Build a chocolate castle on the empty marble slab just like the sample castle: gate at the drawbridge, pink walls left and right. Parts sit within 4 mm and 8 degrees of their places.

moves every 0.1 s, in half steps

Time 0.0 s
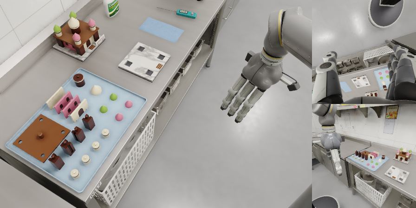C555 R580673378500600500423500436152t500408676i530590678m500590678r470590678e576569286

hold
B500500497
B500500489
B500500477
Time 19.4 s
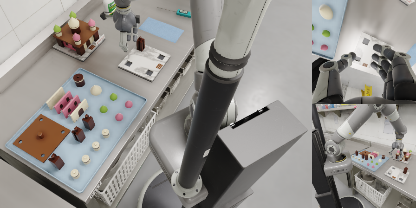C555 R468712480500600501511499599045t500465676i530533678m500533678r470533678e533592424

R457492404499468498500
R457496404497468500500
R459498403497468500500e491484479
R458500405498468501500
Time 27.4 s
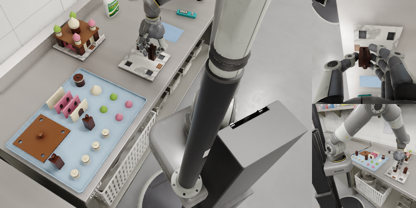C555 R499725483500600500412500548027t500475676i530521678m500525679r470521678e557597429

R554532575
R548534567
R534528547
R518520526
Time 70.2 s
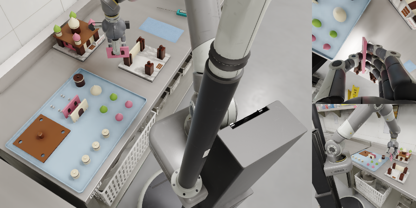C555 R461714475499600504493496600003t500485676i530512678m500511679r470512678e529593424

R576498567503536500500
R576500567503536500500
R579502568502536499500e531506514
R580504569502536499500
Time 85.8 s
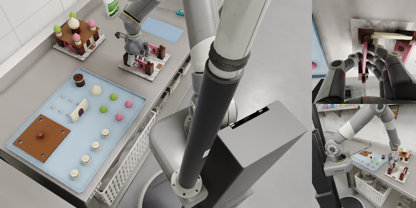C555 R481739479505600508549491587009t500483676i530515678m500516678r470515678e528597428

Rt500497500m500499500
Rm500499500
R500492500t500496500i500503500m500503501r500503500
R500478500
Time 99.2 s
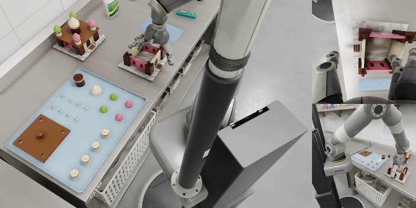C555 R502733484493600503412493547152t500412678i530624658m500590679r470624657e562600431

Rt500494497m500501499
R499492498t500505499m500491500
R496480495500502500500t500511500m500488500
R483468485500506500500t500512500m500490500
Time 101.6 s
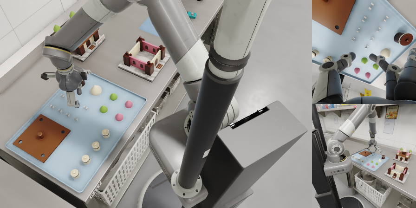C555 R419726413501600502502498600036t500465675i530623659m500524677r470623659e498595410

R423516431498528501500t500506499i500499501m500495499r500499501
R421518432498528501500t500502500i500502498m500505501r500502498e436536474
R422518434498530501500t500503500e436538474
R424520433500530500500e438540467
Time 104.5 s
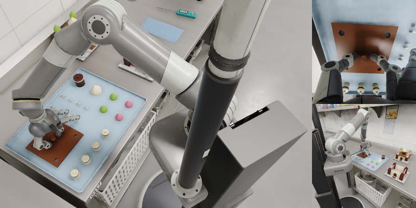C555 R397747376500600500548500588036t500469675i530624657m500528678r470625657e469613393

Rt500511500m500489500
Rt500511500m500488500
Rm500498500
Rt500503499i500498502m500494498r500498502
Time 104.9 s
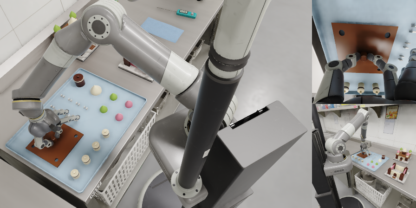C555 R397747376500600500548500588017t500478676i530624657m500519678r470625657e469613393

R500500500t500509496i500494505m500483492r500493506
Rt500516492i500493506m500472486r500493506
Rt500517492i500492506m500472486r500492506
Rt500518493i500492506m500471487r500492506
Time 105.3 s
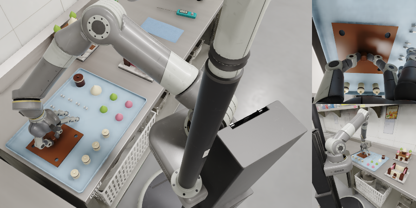C555 R397748376500600500548500588014t500480675i530617663m500517677r470618663e469613393

Rt500517493i500492506r500492506
Ri500492505m500472487r500492505
Ri500492505r500492505
Ri500492505r500492505
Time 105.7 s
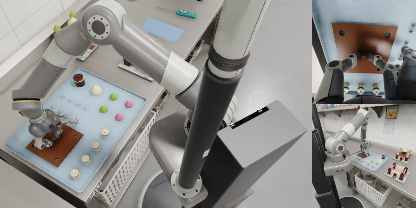C555 R397748376500600500548500588013t500480675i530608669m500517677r470608669e469613393

Ri500492505r500492505
Ri500492504r500492504
R500496500
Ri500496502
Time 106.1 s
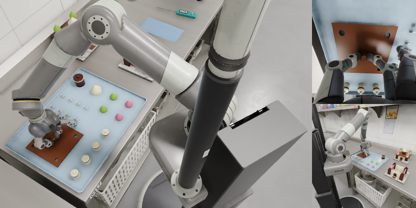C555 R397748376501600500548499588013t500480675i530598675m500517677r470598675e469613393

Ri500497501r500497501
hold
hold
R501484502
R504470505
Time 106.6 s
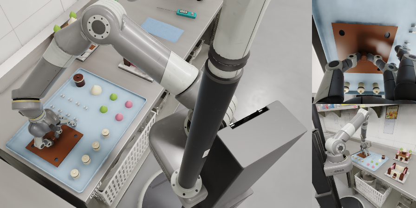C555 R397746376500600500548500588013t500480675i530595676m500517677r470595676e469612393

R518458519
R533452538
R544450559
R557456572
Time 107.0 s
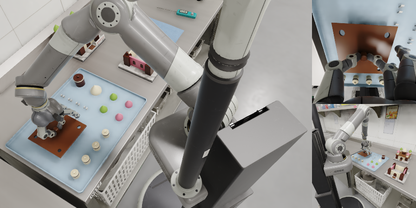C555 R403737384500600500548500588013t500480675i530595676m500517677r470595676e477603396

R563462580e564460539
R565466582e563466537
R564470584e560468531
R565474582e560472527
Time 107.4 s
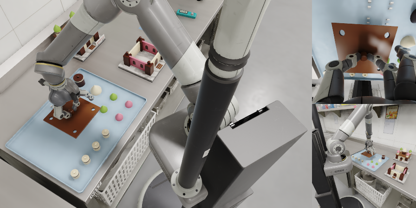C555 R417729402500600500548500588013t500480675i530595676m500517677r470595676e492595404

R565476582e558476525
R566478583e556478522
R566478583e556480519
R566480583502500499500e555482518
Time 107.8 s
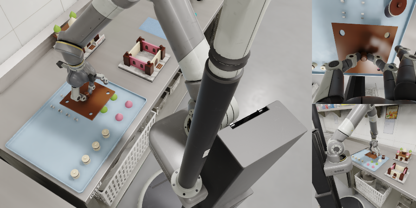C555 R432725420500600500548500588013t500480675i530595676m500517677r470595676e505590409

R566480583
R566482583
R566484583
R564484584
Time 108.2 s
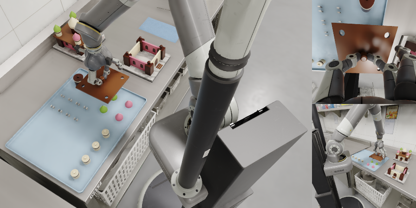C555 R447721439500600501548499588013t500480675i530595676m500517677r470595676e516587412

R564484584e546498520
R567484585e546500520
R567486585e542502518
R566488583e538504519
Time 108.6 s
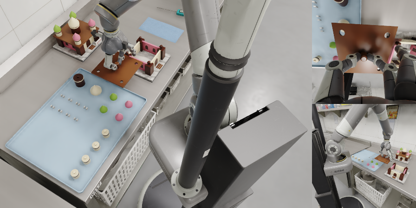C555 R461718457500600501548499588013t500480675i530595676m500517677r470595676e526587416

R564490584e536508520
R566490583502500499500e535510521
R567490585e535512521
R566492583
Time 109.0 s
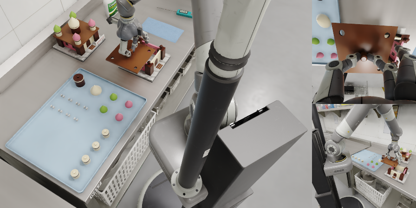C555 R476716476500600501548499588013t500480675i530595676m500517677r470595676e534589421

R563498580
R557502572
R539506553
R524508530
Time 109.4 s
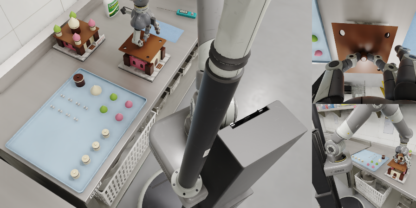C555 R487717490500600501548499588013t500480675i530595676m500517677r470595676e539593426

R509504511
hold
hold
hold
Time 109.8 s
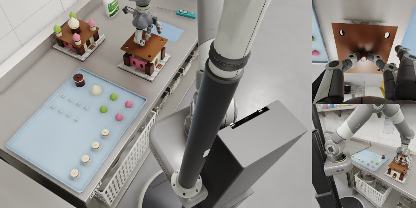C555 R489718493501600501548499588013t500480675i530595676m500517677r470595676e540594427

hold
R499500498
hold
hold
hold
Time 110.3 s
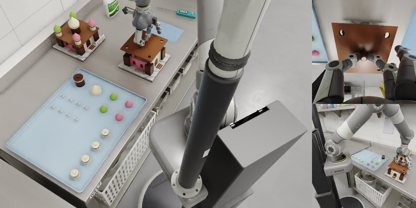C555 R489718493501600501548498588013t500480675i530595676m500517677r470595676e539594427

R502508499
R500520497498502501500
R499524498
R500520500
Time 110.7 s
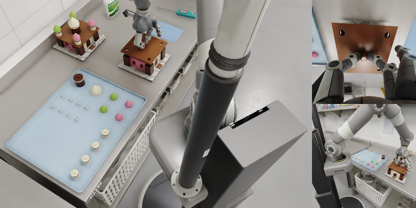C555 R489722492500600500549500587013t500480675i530595676m500517677r470595676e539596429

R500516500
R502512499
R500506500e507504505
hold
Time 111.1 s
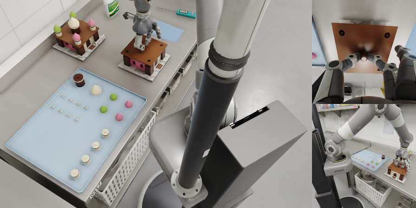C555 R489725492500600501549499587013t500480675i530595676m500517677r470595676e539597430

hold
hold
R500504500
R500512500
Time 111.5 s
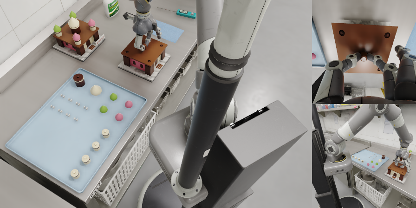C555 R489726492500600501549499587013t500480675i530595676m500517677r470595676e540598431

R500514500
R500512500
R502506499
hold
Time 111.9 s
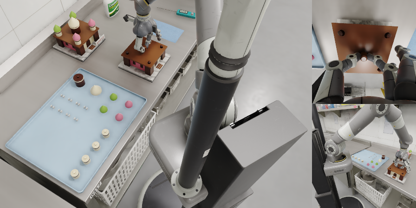C555 R489729492500600501549499587013t500480675i530595676m500517677r470595676e539599432

hold
hold
R500500500t500509497m500486495
Rt500501500m500499500
Rt500499500m500501500
Rt500498500m500502500
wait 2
R500492500t500492500i500509496m500508500r500508496
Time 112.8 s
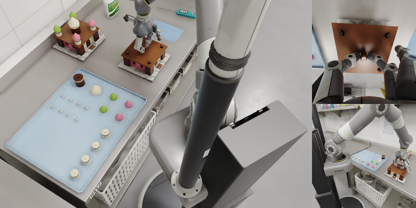C555 R489728492500600501549499587019t500477675i530595676m500520678r470595676e539599432

R500478500t500491500i500519490r500517491
R498462494500498500500t500494500i500520488m500507500r500517490
R494452482500496500500i500516489r500516489
R483450460500490500500t500496500i500512491m500505500r500514490
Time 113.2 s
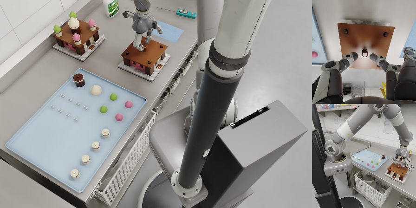C555 R489723491500600501548499588034t500470676i530613666m500527678r470611667e540595428

R474458431500484500500i500508493
R467470414500480500500i500505496r500506495
R464484403500476500500i500502498e498466458
R463494402499474498500i500504496m500501500
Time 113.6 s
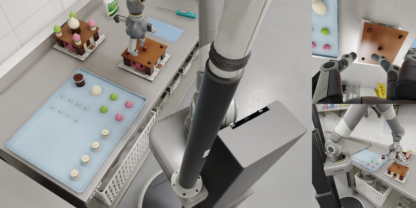C555 R482714473500600502534498594042t500466676i530622659m500531678r470622659e539585418

R462500400497476500500i500503497r500503497
R461504399497476500500i500503497r500504496
R461508399498476501500i500504496
R462512400498476501500
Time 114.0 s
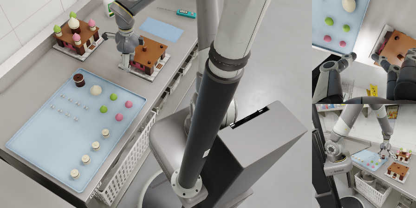C555 R474715454500600501518499598042t500466676i530622660m500532678r470622660e535580410

R465514401497476500500
R463516402499476498500e479496486
R461518403500476500500
R463520402498476501500
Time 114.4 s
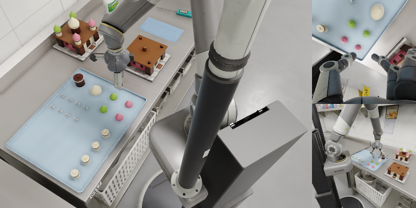C555 R464719429500600501497499600042t500466676i530622659m500532678r470622660e530579406

R463520402498476501500
R463522402498476501500
R463524402498476501500
R463526402500476500500
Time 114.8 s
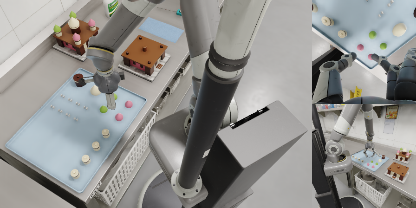C555 R457723410499600501481499598043t500466676i530622659m500532678r470622660e521579403

R463526402499476498500
R463528402497476500500e445520498
R464530406498476501500e442524495
R466532409498476501500e436524487
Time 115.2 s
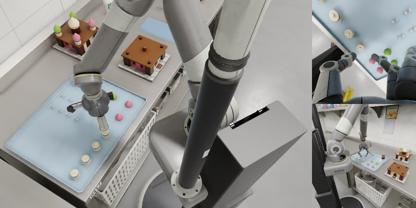C555 R449729388500600500463500593043t500466676i530622659m500532678r470622660e507584401

R467534414498478501500e434526484
R473532430500484500500e442526485
R484526457501490502500e460520488
R494518479500494503500e478512495
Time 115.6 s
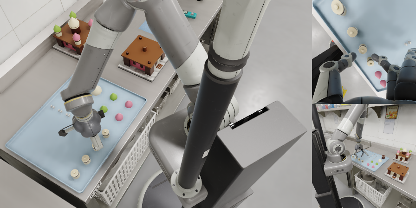C555 R442737371500600501449500586043t500466676i530622659m500532678r470622660e495589398

hold
R502500499
hold
R500500500
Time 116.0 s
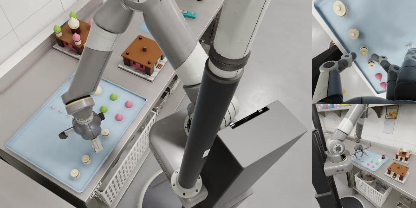C555 R442738370499600500448499586043t500466676i530622659m500532678r470622660e494589397

R500506500
R500514500499500498500
R500528500
R500542500
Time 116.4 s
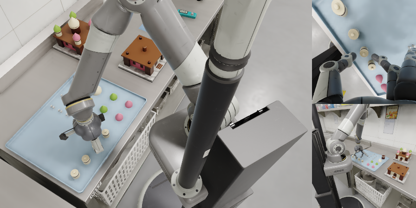C555 R442741370500600500448500586043t500466676i530622659m500532678r470622660e491592398

R500544500500502500500
R500534500
R500518500
R500506500
